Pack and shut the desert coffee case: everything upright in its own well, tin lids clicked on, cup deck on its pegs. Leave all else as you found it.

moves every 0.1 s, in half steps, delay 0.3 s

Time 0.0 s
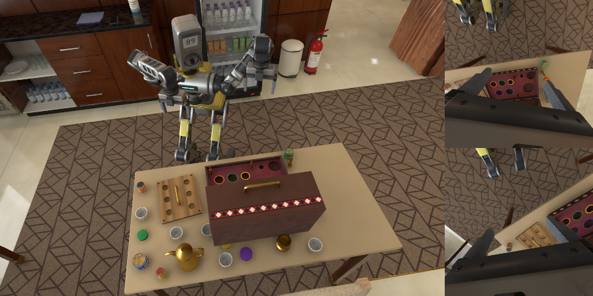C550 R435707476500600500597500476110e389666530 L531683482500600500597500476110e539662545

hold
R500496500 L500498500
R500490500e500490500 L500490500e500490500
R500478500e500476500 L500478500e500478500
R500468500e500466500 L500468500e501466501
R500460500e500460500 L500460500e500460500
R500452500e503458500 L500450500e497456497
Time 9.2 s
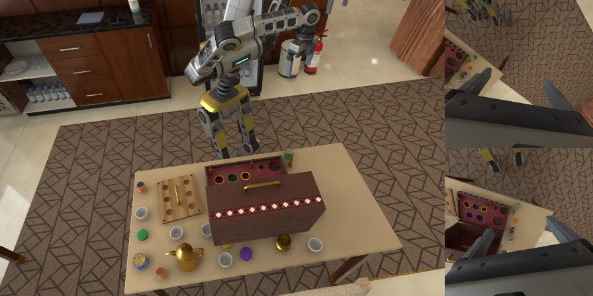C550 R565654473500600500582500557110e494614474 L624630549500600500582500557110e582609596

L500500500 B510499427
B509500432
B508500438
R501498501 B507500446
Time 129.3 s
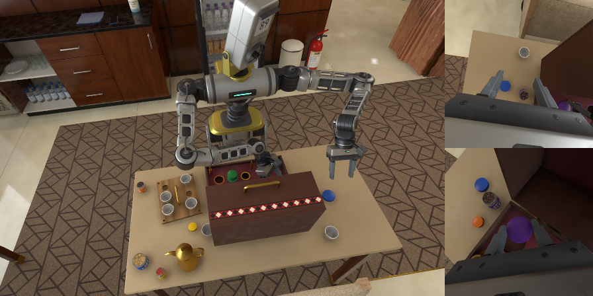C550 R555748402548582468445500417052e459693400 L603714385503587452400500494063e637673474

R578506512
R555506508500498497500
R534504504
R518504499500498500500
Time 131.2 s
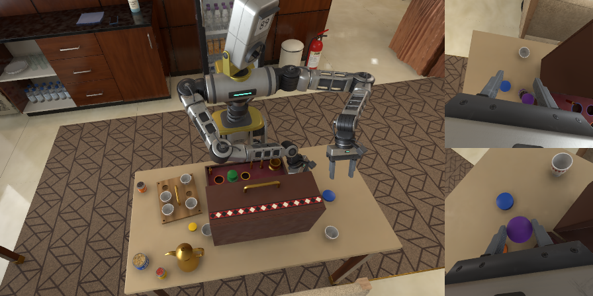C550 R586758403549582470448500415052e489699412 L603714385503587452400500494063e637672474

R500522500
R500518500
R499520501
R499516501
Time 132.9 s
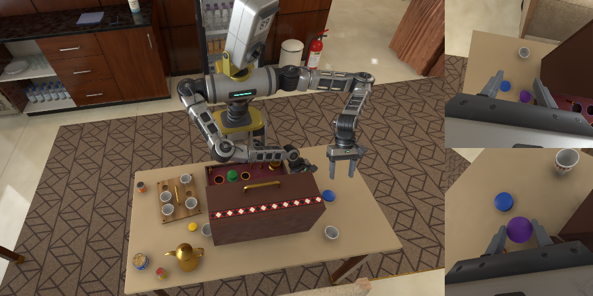C550 R586759402549582470448500414052e489699411 L603714385503587452400500494063e637672474

R406466523500486500500
R402482524500488500500
R399494524501492501500e406486485
R398502514501490501500
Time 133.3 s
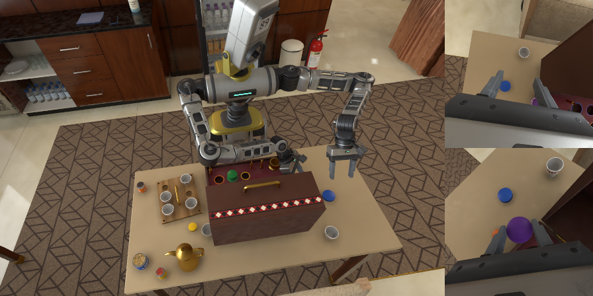C550 R572746406552582474456500410052e474693403 L603714385503587452400500494063e637672474

R398506503500488500500
R397508496500486500500
R397506490501484501500e388474518
R398506486501482501500e386462525
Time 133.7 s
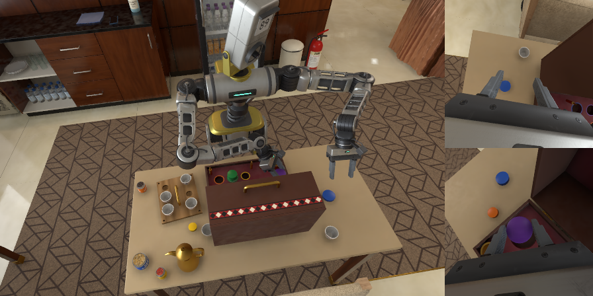C550 R547744410554582479464500407052e447690400 L603714385503587452400500494063e637673474

R399506483500482500500e393460535
R397506482500482500500
R399504480500482500500
R404504481500482500500
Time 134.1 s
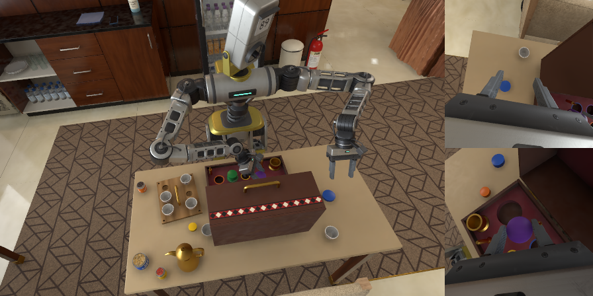C550 R525745408556582486476500403052e422683405 L603714385503587452400500494063e637673474

R411506482500482500500
R424506484501484501500e452470543
R441504487500488503500
R461502491499492501500
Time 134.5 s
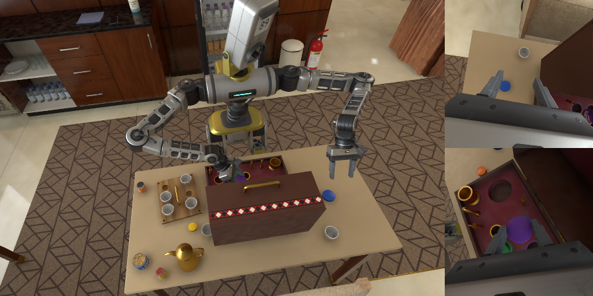C550 R506746404557582493487500401052e407677414 L603714385503587452400500494063e637673474

R475502497
R486500497500498500500
hold
R499500499
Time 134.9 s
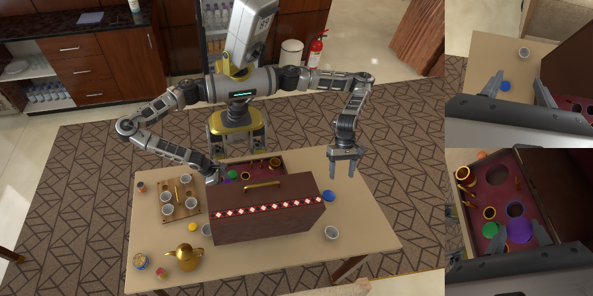C550 R493747401557582498497500400052e398673423 L603714385503587452400500494063e637672474

hold
hold
hold
hold
R501510501
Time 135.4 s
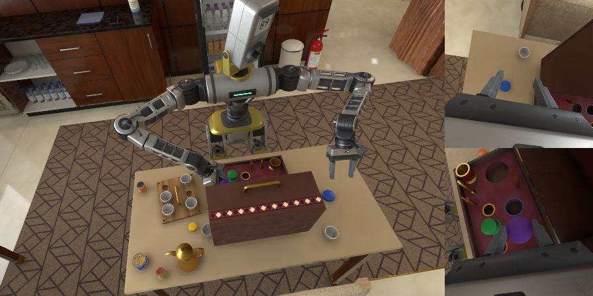C550 R491747401557582498497500400052e397673423 L603714385503587452400500494063e637672474

R501522501
R500532500
R501536499
R500534500
R500528500
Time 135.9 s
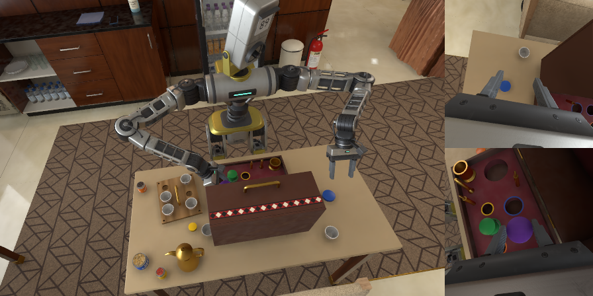C550 R491751401557582498497500400052e398675422 L603714385503587452400500494063e637672474

R500524500
R500522500
R500520500
R499516501
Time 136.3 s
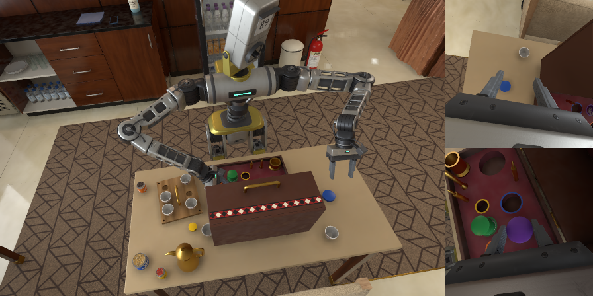C550 R492758401557582498497500400052e400678421 L603714385503587452400500494063e637672474

R499508501
R500502500
hold
hold
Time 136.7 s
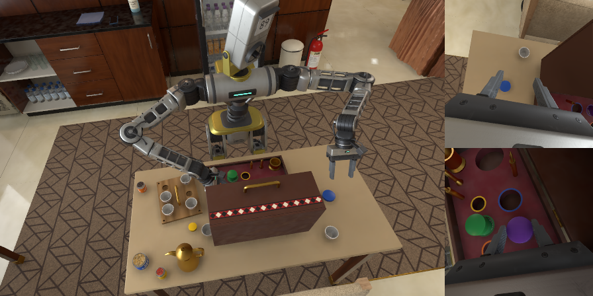C550 R492761401558582498497500400052e400680420 L603714385503587452400500494063e637672474

R500500500
hold
hold
hold
R500500500500500500522 L500500500500500500513
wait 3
R500496500 L501504501501498501500
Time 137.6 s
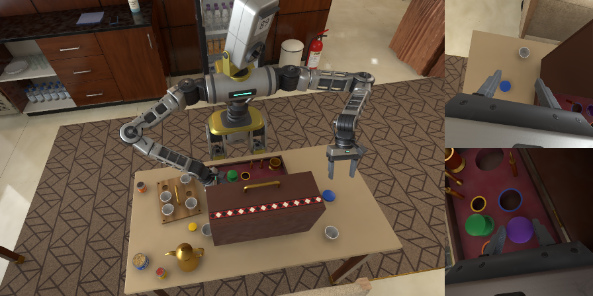C550 R492761401557582498497500400072e401680420 L603714385503587452400500494076e637672474

R500484500 L503516503504496502500
R494470497500502500500 L505534509508492500500
R480452494500510497500 L511556514517486500500
R465446489500518494500 L514574520523482503500
R450454482497526491500 L515586522524478505500
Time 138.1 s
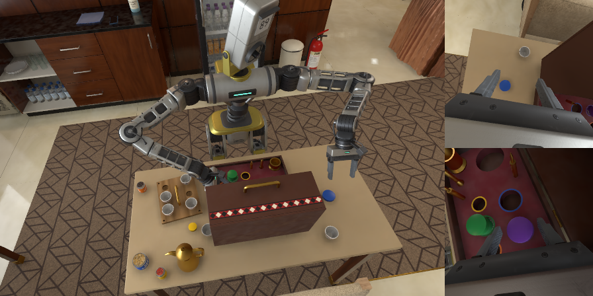C550 R492759401557582498497500400074e399678422 L603717386503588454400500492076e637673473

R438468479499532490500 L516592523527476505500
R433478476499534490500 L515594524528476506500
R433484470499534493500 L515594524527476508500
R433492464499536496500 L515592524524478508500
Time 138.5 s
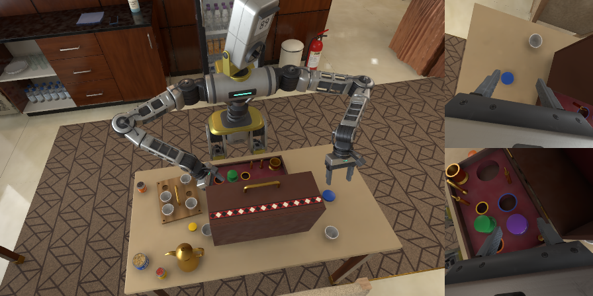C550 R483749398560579488481499402074e389675435 L606733390507595470403500478076e636677469

R430496456499536499500 L512582522522480509500e491518479
R429500449501536501500 L509568519518482508500
R429502443501536504500 L507550513514486506500
R428506439503534506500 L504534510510492504500
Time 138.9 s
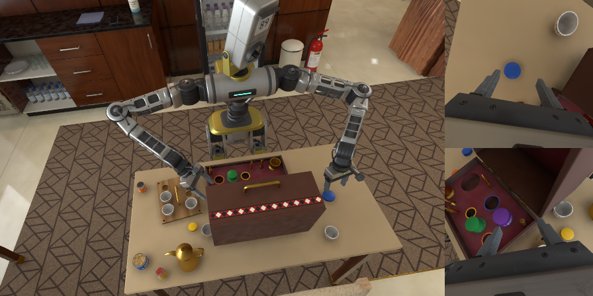C550 R468746391559576472456500410074e384674448 L609754395504599490408500461076e634682465

R428510436506534506500 L504520504506494503500
R430512435507534507500 L501508501
R431514433508534509500
R431514430508534509500e511494462 L500500500
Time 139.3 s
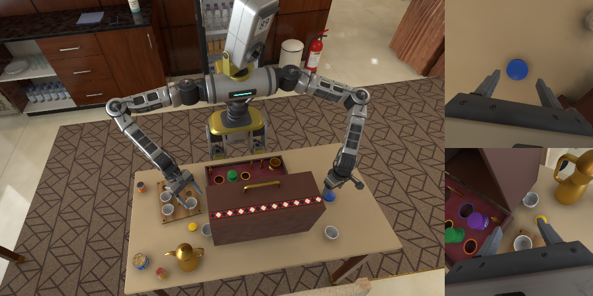C550 R453746378547578459434500424074e383674450 L611763398500600500412500453076e633685462

R431516430510534507500
R431514430510534507500
R431516433513534507500
R431514430511534506500
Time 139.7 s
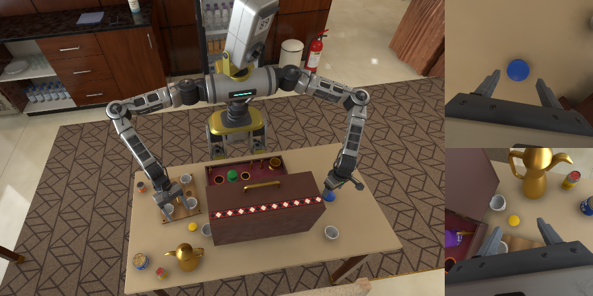C550 R438749364532583454418500443074e385673443 L611764398500600500412500452076e633685462

R432516432511534506500
R431516433513534505500
R432514435511532503500
R435514438511530503500
